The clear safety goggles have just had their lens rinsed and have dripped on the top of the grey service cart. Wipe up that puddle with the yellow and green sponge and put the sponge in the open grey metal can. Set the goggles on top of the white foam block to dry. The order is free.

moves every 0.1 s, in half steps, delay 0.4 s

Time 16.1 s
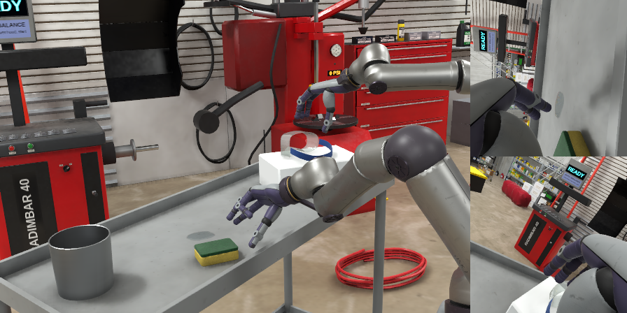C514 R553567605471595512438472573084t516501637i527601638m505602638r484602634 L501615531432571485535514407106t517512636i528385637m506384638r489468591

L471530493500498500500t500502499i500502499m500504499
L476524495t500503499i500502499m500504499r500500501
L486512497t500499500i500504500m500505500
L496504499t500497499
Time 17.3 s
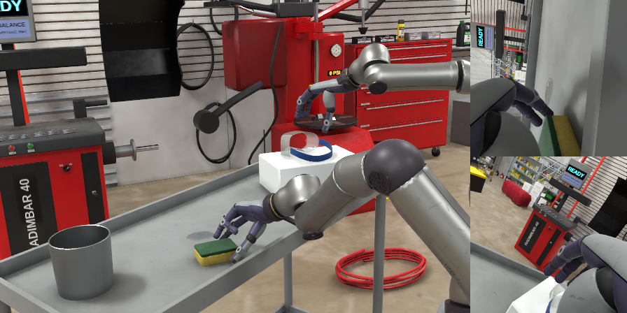C514 R553567605471595512438472573084t516501637i527601638m505602638r484602634 L491624529432572485535514408082t517499637i527400638m505400638r489470587

Lt500491500i500505500m500505500
Lt500492500i500505500m500505500
Lt500496499m500503499r500500499
Lt500490498i499508499m500507498r500501496
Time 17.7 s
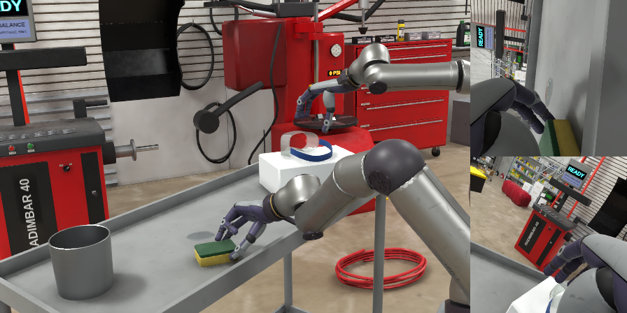C514 R553567605471595512438472573084t516501637i527601638m506602638r484602634 L491624529432571485535514408062t517489637i526411638m505411638r489470588

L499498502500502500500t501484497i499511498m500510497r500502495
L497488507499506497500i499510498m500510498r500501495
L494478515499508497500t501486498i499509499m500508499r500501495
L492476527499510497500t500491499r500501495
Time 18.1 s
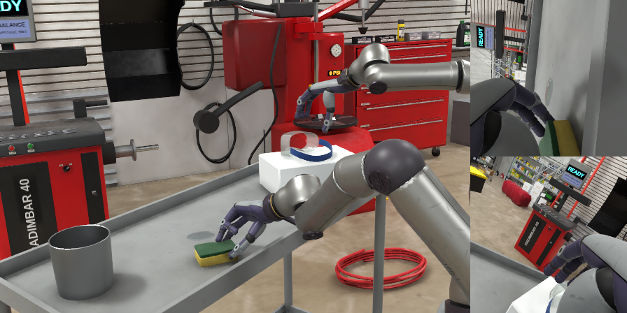C514 R553567605471595512438472573084t516501637i527601638m506602638r484602634 L491624529432571485535514408051t517484637i525416638m506417638r489470588

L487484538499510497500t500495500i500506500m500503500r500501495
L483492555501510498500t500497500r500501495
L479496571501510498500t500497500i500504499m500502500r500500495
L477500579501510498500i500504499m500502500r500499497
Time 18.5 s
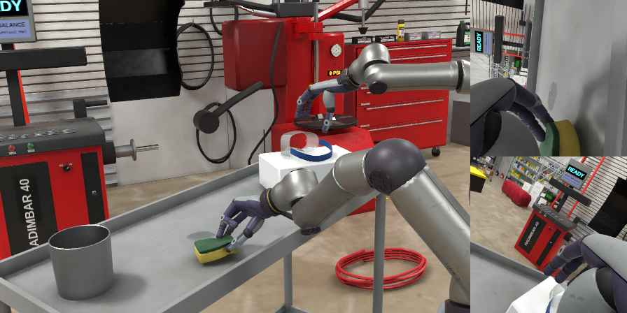C514 R553567605471595512438472573084t516501637i527601638m505602638r484602634 L490621531432572487531513406036t517475636i525422638m506425636r489472581

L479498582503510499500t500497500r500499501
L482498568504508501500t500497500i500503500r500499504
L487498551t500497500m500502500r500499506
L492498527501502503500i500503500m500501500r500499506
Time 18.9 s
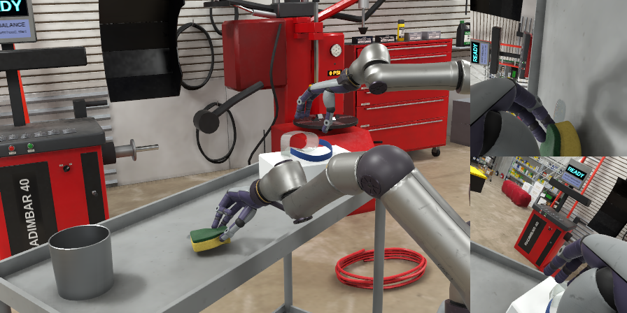C514 R553567605471595512438471573084t516501637i527601638m505602638r484602634 L486620544433574492525512404038t516478637i525423638m506425637r489472574

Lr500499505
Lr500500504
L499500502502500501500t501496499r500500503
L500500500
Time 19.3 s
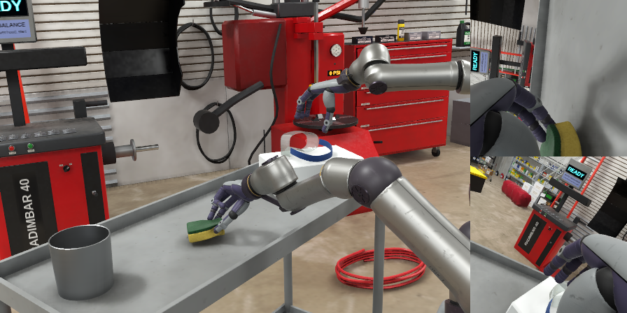C514 R553567605471595512438472573084t516501637i527601638m506602638r484602634 L483620557433574496520513403041t516481637i525422638m506424638r489471579

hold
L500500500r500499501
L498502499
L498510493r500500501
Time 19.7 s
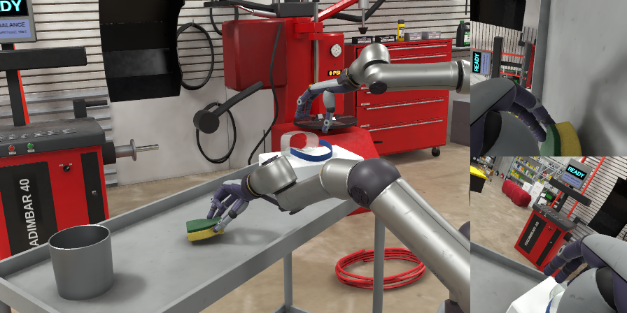C514 R553567605471595512438472573084t516501637i527601638m506602638r484602634 L483620558433574497520514403042t516481637i525422639m505424638r489471584

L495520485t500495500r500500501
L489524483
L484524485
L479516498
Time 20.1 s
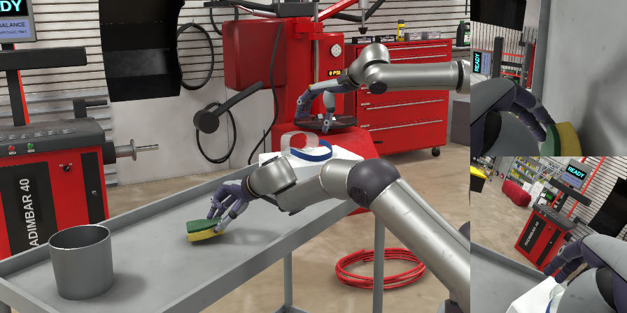C514 R553567605471595512438472573084t516501637i527601638m506602638r484602634 L483620558432574497520514403042t517482637i525422639m506424638r489470585

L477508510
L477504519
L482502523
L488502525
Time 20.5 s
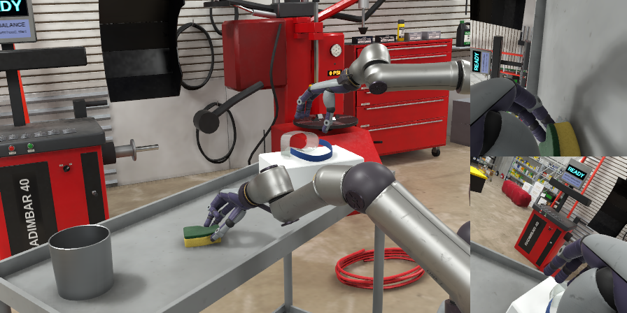C514 R553567605471595512438472573084t516501637i527601638m505602638r484602634 L480624555432573497520514403043t516482637i525422639m505424638r489470586

L492502527
L493502528
L496502526
L498502527
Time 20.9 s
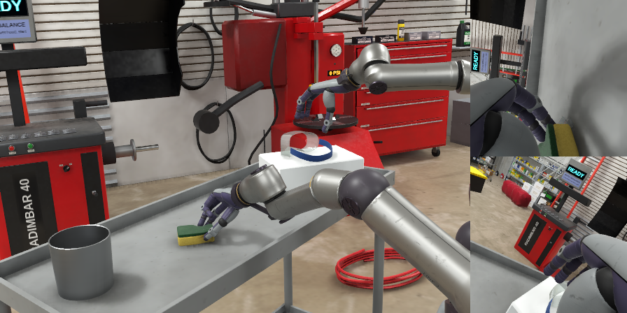C514 R553567605471595512438472573084t516501637i527601638m506602638r484602634 L476625558433574497520514403043t516483637i525423638m505424638r489470586

L501502530
L511502532
L519502529
L520502514
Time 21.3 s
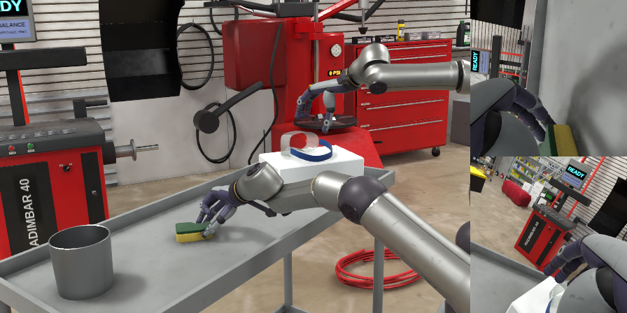C514 R553567605471595512438472573084t516501637i527601638m505602638r484602634 L474625564433574497520514403043t516483637i525423638m506424638r489470586

L519502501
L514500491
L514502486
L512502481
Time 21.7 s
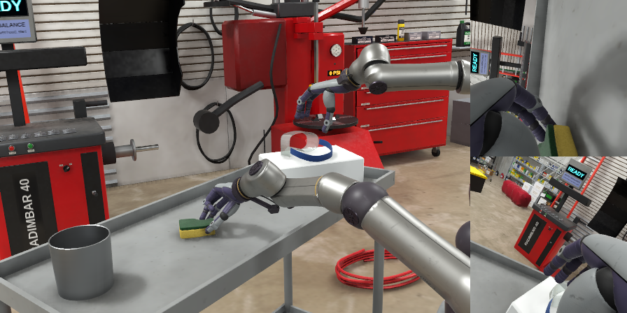C514 R553567605471595512438472573084t516501637i527601638m506602638r484602634 L477625570433574497520514403043t515483637i525423638m506423638r489470586

L513502479
L510502474
L508502469
L505502465
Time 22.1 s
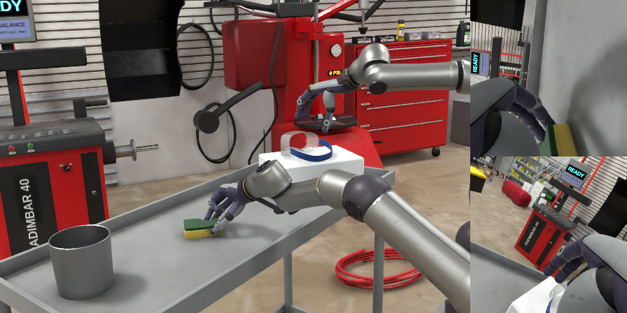C514 R553567605471595512437472573084t516501637i527601638m506602638r484602634 L480625567432573497520514403043t515483637i525423639m505423638r489470586

L501502464
L491496462501500496500
L481484460506496496500
L467458457515490495500
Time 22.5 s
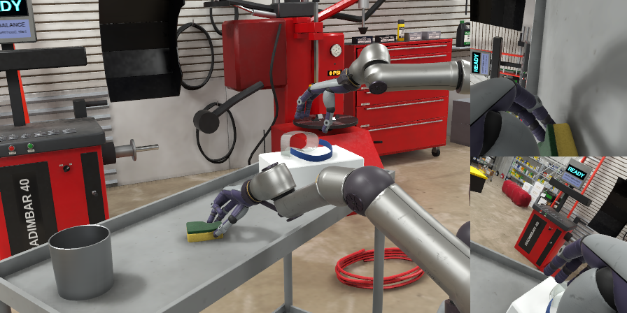C514 R553567605471595512437472573084t516501637i527601638m506602638r484602634 L482625562432573497520514403043t515483637i525423639m506423638r489470586

L457434455522486494500
L451422451527482491500
L446418446531480493500
L444420446531480493500
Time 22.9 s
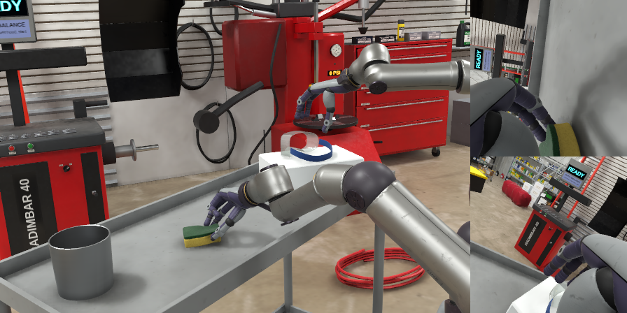C514 R553567605471595512437472573084t516501637i527601638m505602638r484602634 L480622553434575498522517404043t516483637i525423639m505423638r489470586

L443422443531480493500
L445428444531478493500
L447436445531478493500
L446440446533480493500
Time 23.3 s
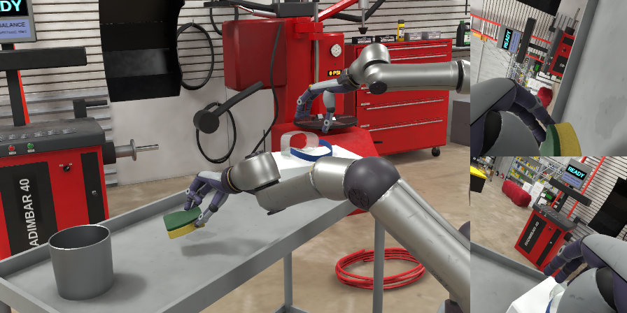C514 R553567605471595512438472573084t516501637i527601638m505602638r484602634 L469606543438578506536535413043t516483637i525423639m505424638r489470586

L448446447532480495500
L451454451530480495500
L453458451531478493500
L452464453531478493500
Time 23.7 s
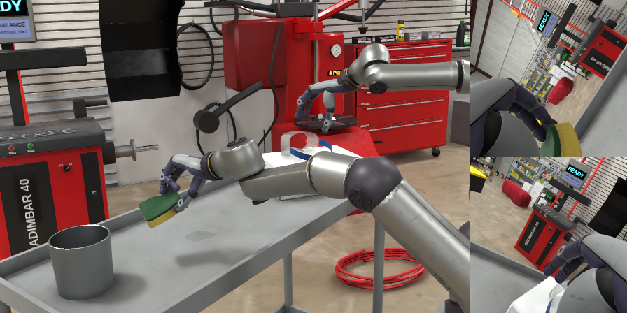C514 R553567605471595512438472573084t516501637i527601638m506602638r484602634 L457591530441579515551551431043t516483637i525423639m505424638r489470586

L453470456530480495500
L456476459532480495500
L458482460532478495500
L462488461530480495500
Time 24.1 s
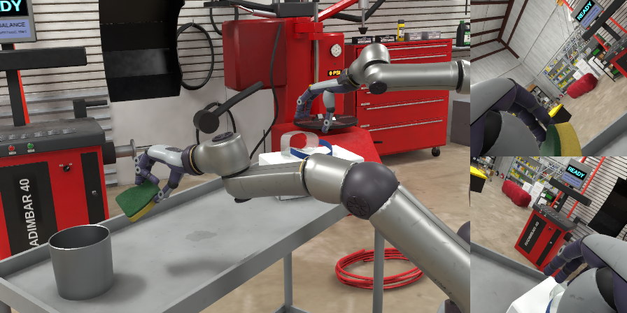C514 R553567605471595512438472573084t516501637i527601638m505602638r484602634 L447581520442578525563562453043t516483637i525423639m506424638r489470586

L461494463531480493500
L463498464533478493500
L466502467532478495500
L467506468532480495500
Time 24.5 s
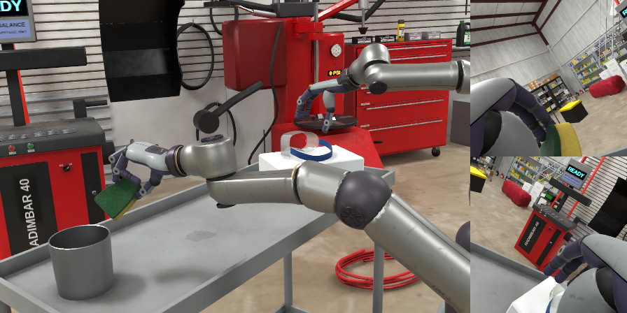C514 R553567605471595512438472573084t516501637i527601638m505602638r484602634 L438576511441573534571567479043t516483637i525423639m506424638r489470586

L469512470532480495500
L469514470532480495500
L470516471533480493500
L470516471533480493500
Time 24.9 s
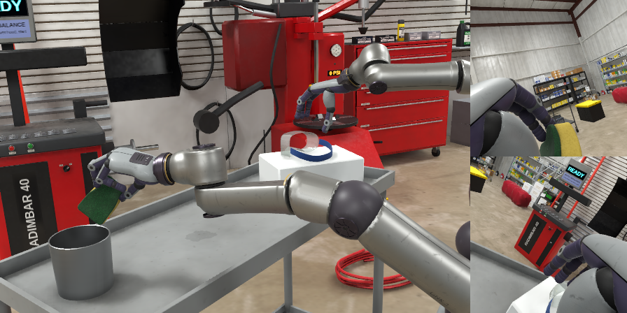C514 R553567605471595512438472573084t516501637i527601638m506602638r484602634 L430576503438567541575566507043t516483637i525423639m505424638r489470586

L472512474530480495500
L475506477525484497500
L479498481518488498500
L488496487509492499500
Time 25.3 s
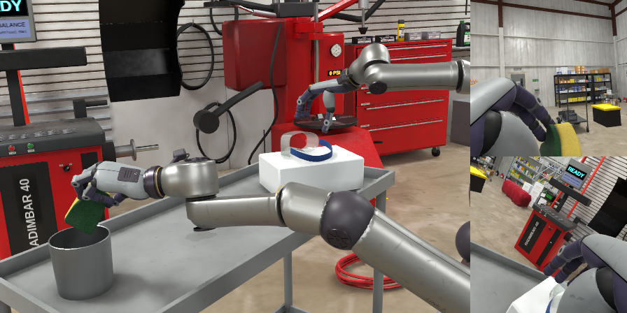C514 R553567605471595512438472573084t516501637i527601638m505602638r484602634 L424578498435560547575559530043t516483637i525423639m505424638r489470586

hold
hold
L500500500500500500500
L500502500
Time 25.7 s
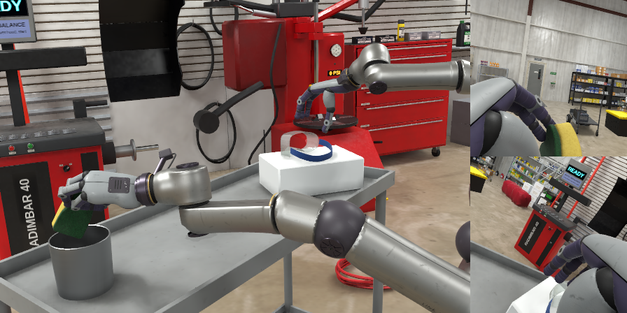C514 R553567605471595512438472573084t516501637i527601638m505602638r484602634 L418579492431552550572548550043t516483637i525423639m506424638r489470586

L498510499504500495500
L498518499506500490500
L498522499507502488500
L500524500508502486500
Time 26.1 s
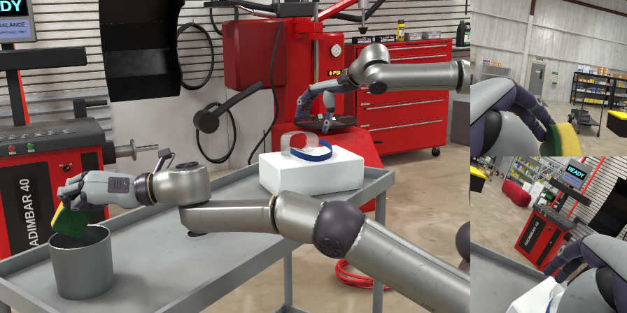C514 R553567605471595512438472573084t516501637i527601638m505602638r484602634 L418579492430552550572548551043t516483637i525423639m505424638r489470586

L498526499508500486500
L499526502505500487500
L500528500504500489500
L500528500503500493500
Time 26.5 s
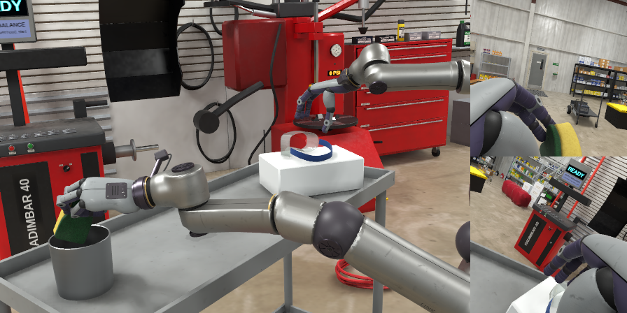C514 R553567605471595512438472573084t516501637i527601638m506602638r484602634 L417583492435554553575540552043t516483637i525423639m505424638r489470586

L499526497501500496500
L500524500
L501520498
L500518500
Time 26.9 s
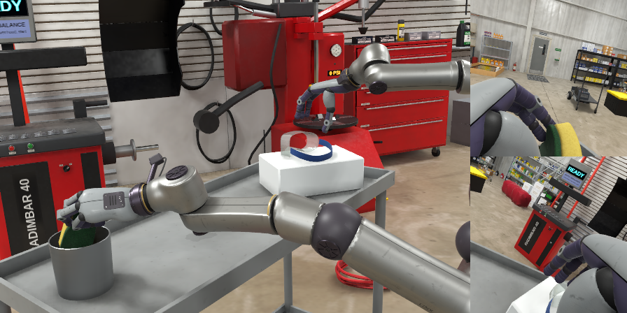C514 R553567605471595512438472573084t516501637i527601638m506602638r484602634 L418589492440558556579531553043t516483637i525423639m506424638r489470586

L501512498
hold
hold
hold
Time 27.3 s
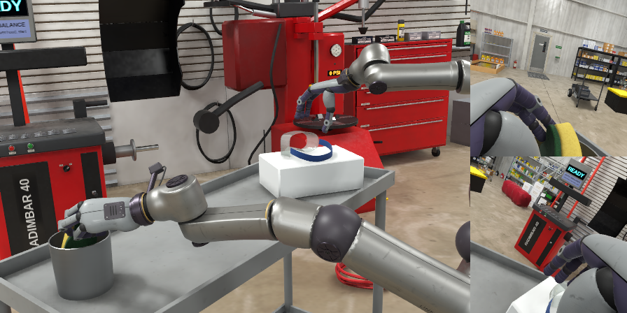C514 R553567605471595512438472573084t516501637i527601638m506602638r484602634 L417594492441558556579530553043t516483637i525423639m505424638r489470586

Li500503499
Lt500498500i500498500m500497500r500500501
Lt500505500i501489500m500488500r500500502
Lt500509500i502484500m500483500r500499502
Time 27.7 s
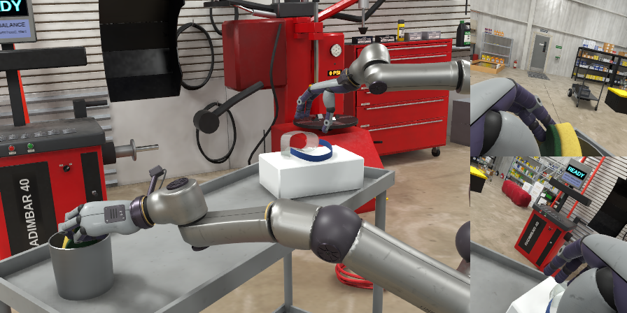C514 R553567605471595512438472573084t516501637i527601638m506602638r484602634 L417595492441558556579530553043t516483637i525423639m505424638r489470586

Lt501508499i501487499m500486499
Li501492499m500492499
Li500498500m500498500
hold
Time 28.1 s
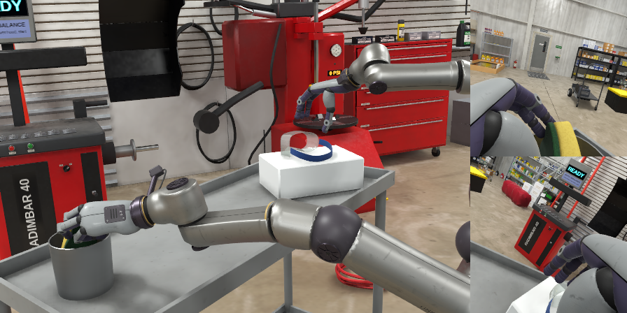C514 R553567605471595512438472573084t516501637i527601638m505602638r484602634 L418595492441558556579530553056t516487637i526414639m505415638r489470587

L500496500
L504480500
L512464498500502500500
L519450490496504500500
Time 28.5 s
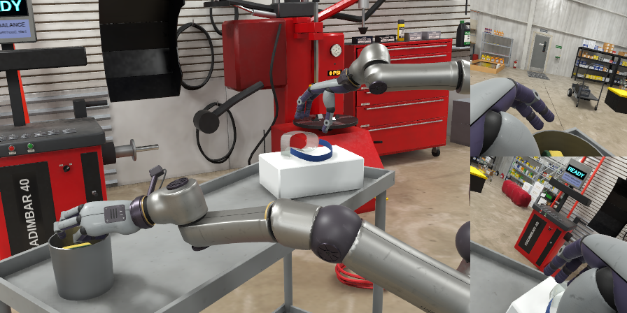C514 R553567605471595512438472573084t516501637i527601638m506602638r484602634 L418595492441558556579530553072t517493637i527404638m505404638r489469588

L528446483489508500500
L545444473482512497500
L558448461476516495500
L567458451474518494500
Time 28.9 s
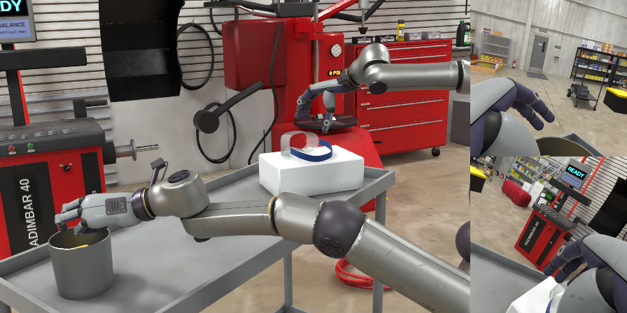C514 R553567605471595512438472573084t516501637i527601638m506602638r484602634 L419590492441558556580530552072t517493637i527405638m506405638r489469588

L569472445473518492500
L571482444476516490500
L570486448478514489500
L555488459484510492500
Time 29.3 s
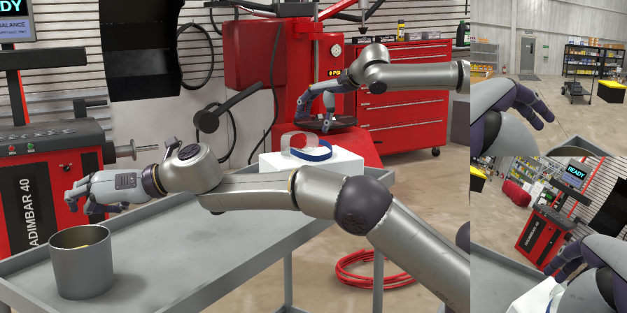C514 R553567605471595512437472573084t516501637i527601638m505602638r484602634 L430579485448567553585535540072t517493637i527405638m506405638r489469588

L539488472490506494500
L521494485493502495500
hold
hold
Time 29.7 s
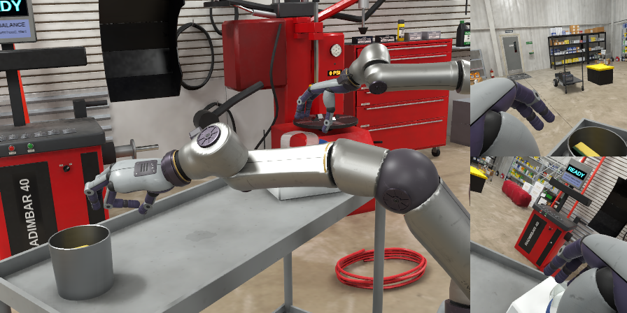C514 R553567605471595512437472573084t516501637i527601638m506602638r484602634 L443575474457577546590535526072t517493637i527405638m505405638r489469588

hold
hold
hold
hold
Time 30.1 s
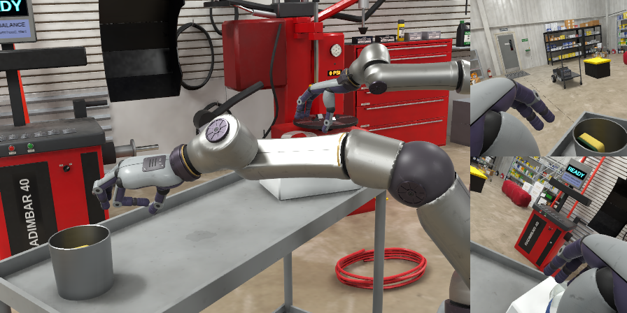C514 R553567605471595512438472573084t516501637i527601638m505602638r484602634 L449574470460581543592534521072t517493637i527405638m505405638r489469588

hold
hold
hold
hold
